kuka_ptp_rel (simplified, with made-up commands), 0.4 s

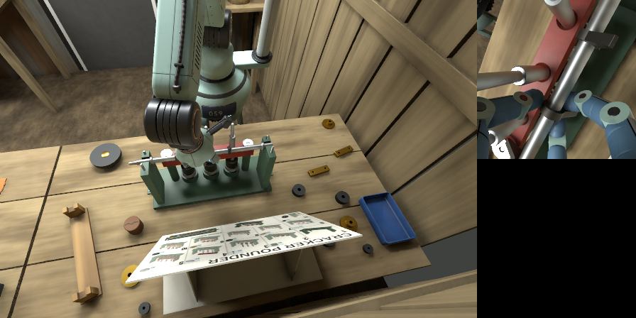R joints 15 24 94 5 75 -12, 396 -93 180, -36 14 -92, 92 -7 -38, 16, tips 0 -23 145, 12 7 147, -10 7 146. Torso joints 238. Base. Camera 759 -88 685, -55 14 -82, 20 98 4

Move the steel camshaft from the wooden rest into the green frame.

PTP_REL {A1 -1.12, A2 -0.81, A3 -3.77, A4 -0.69, A5 0.06, A6 -1.23}
GRIP(51.4)
SET_thumb({thumb_x 0.0, thumb_y -8.0, thumb_z 1.6})
SET_index({index_x 15.7, index_y 9.7, index_z -0.8})
SET_middle({middle_x -17.6, middle_y 7.7, middle_z 0.3})
